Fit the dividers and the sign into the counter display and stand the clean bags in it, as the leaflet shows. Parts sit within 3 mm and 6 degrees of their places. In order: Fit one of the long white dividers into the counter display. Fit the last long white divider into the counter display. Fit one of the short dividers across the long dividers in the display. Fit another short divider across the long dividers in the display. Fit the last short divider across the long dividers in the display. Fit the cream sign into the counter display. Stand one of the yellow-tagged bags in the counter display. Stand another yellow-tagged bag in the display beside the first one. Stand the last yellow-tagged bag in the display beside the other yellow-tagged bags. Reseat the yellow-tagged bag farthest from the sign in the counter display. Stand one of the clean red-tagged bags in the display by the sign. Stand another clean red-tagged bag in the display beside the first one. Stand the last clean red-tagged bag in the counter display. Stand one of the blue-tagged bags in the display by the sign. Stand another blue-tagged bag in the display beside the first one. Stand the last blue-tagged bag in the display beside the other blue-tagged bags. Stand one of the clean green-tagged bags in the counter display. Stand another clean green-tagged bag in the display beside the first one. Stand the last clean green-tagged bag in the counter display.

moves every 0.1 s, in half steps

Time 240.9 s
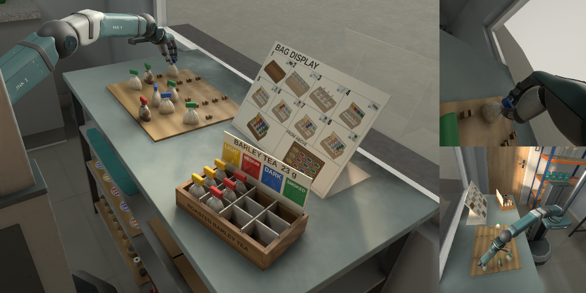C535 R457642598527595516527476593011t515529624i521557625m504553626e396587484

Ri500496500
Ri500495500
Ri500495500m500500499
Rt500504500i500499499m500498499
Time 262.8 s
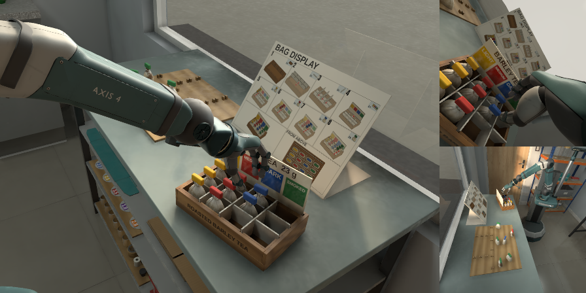C535 R519624399527596495565485574038t515520625i521573625m504573625e424536333

R507420520507506505500
R515442537513512510500
R522476552521518513500
R520504560524520514500
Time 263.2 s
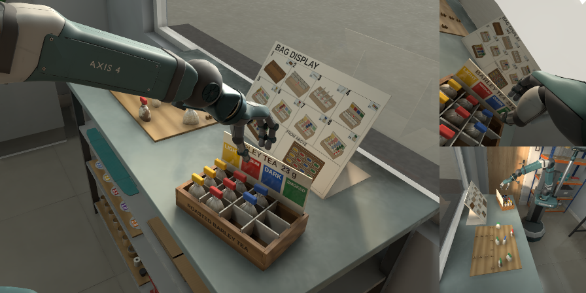C535 R522611406521598502572483567039t515520625i521573625m504573625e424537334

R518518566524520514500
R517518568524520516500
R515518567524520516500
R513518568526520515500
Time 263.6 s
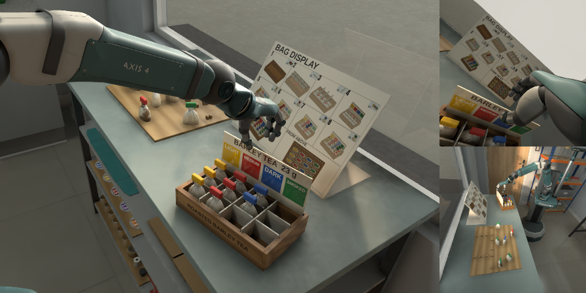C535 R525615421510598517583482553039t515520625i521573625m504573625e432541342

R512518570526520515500
R510518569524518516500
R508520570523518518500
R507520572525520517500
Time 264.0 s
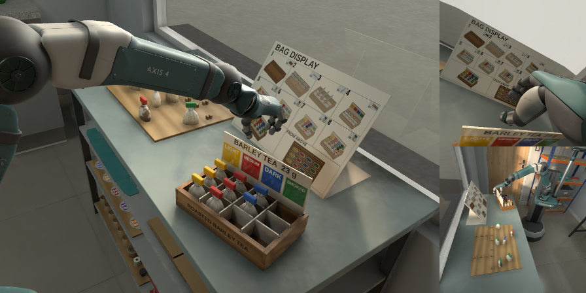C535 R527619436501594533592486537039t515520625i521573625m504573625e438546350

R505522571525518517500
R504526564522516516500
R500532541513510510500
R499534517507504505500
